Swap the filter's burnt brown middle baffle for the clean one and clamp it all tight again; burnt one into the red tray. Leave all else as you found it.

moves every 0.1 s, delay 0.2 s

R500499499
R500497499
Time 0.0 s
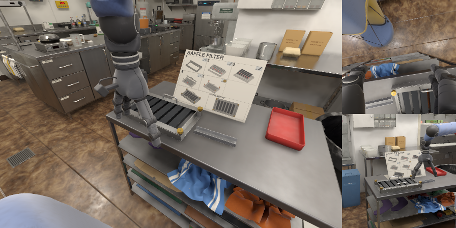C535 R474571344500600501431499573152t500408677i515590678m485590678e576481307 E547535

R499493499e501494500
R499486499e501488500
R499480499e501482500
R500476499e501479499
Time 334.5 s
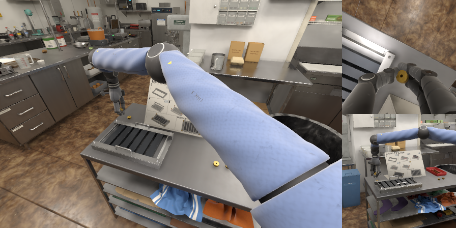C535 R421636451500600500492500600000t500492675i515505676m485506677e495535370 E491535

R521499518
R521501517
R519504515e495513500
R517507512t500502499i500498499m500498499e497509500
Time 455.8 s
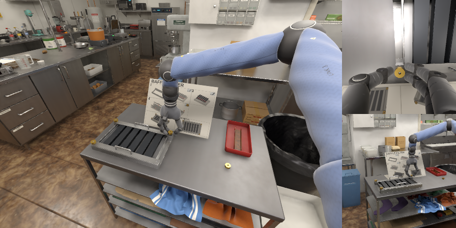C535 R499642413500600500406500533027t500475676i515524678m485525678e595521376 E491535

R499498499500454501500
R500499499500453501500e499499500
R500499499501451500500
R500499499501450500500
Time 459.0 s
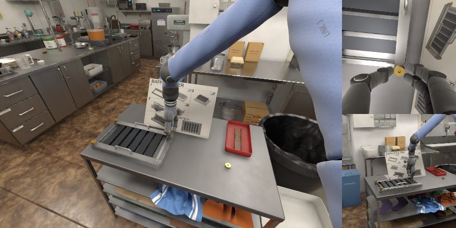C535 R499642413500600500529500596023t500476677i515522678m485522678e570484365 E491535

R499499499500505500500i500496501m500494500
R499499499500509500500i500495500m500500499
R499499499501521500500t500504499i500498499m500497499
R499499498500534499500t500508498i500496498m500494498
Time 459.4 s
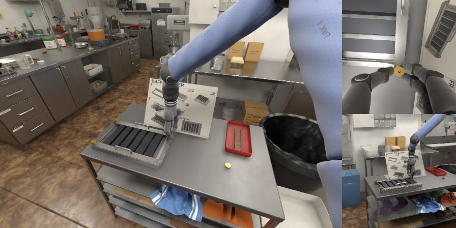C535 R499642413500600500534501594019t500476677i515519679m485517679e571485366 E491535

R499499498500544499500t500512496i500494497m500490497
R499499499500550499500t500512495i500492496m500490496e513518508
R499499499500552500500t500512496i500491497m500490497
R499499499500552500500t500512496
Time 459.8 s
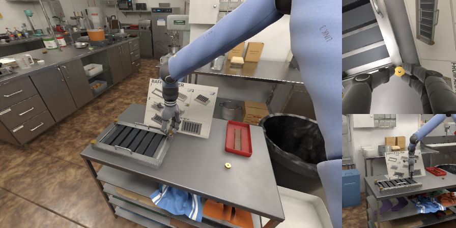C535 R499642413500600500571500571014t500479677i515517678m485516678e575489367 E491535

R499499499500552499500e512518507
R499499498500552499500
R499499498500552499500
R499499498500552500500e510519506
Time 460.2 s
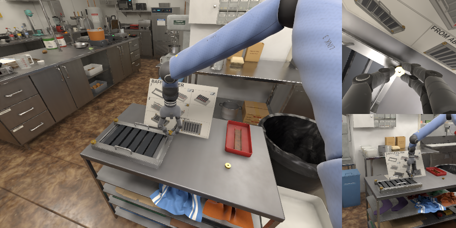C535 R498642413500600500600500503013t500479677i515516678m485515678e581496370 E491535

R499499498500552500500
R499499497500553499500
R499499497500552499500e506519506
R498499497500552500500
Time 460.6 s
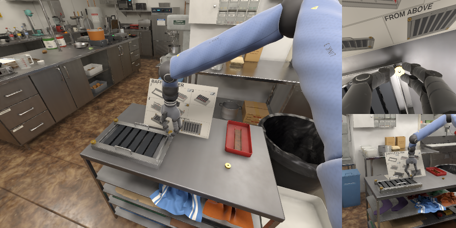C535 R498642413500600500575500434013t500479677i515516678m485514678e586503372 E491535

R498499497500553500500e506518505
R498499497499552500500
R498499497499552499500e503517505
R498499497500550499500
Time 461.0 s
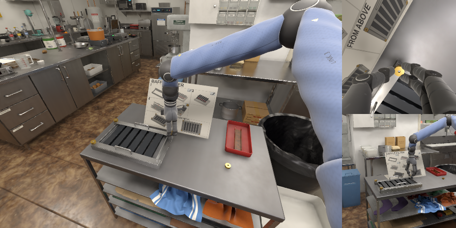C535 R499642413500600500508500400013t500479677i515515678m485514678e590510373 E491535

R498499497500550500500e505517504
R498499497500550500500
R497499497499550500500e502516504
R497499497499549500500
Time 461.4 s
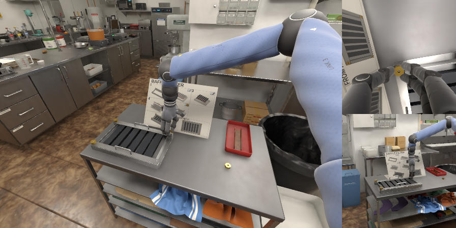C535 R499642413500600500432500427013t500478677i515515678m485513678e593517375 E491535

R497499497500549500500t500513495i500494498m500493497e504515503
R497499497500550500500
R497499497500549500500e502515503
R497499497499549500500
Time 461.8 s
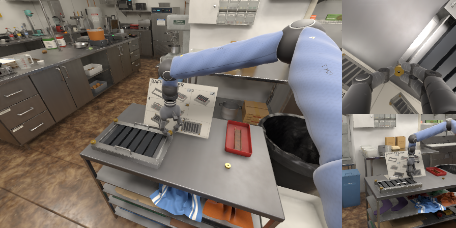C535 R499642413500600500400500490013t500478677i515515678m485514678e595523376 E491535

R496499497499549500500e503512502
R496499497500550500500e502512502
R496499497500550500500e503513502
R496499497500549500500e503514502
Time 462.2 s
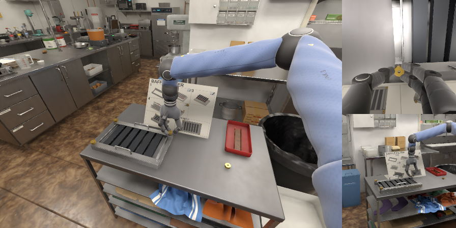C535 R499642413500600500419500559013t500479677i515515678m485514678e596527377 E491535

R496499497500549500500e503514502
R496499497500547500500e501513502
R496499498500532500500
R496499498500513500500
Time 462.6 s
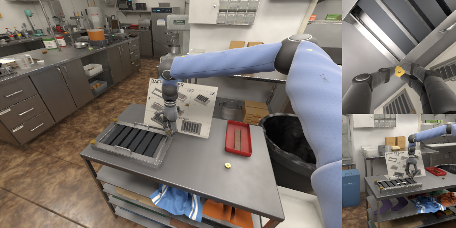C535 R499642413500600500468500595013t500479677i515515678m485515678e597531377 E491535

hold
hold
R496499498500496501500t500509497i500494498m500492497e499497500
R496499498500491501500t500504499i500498499m500497499e496488499
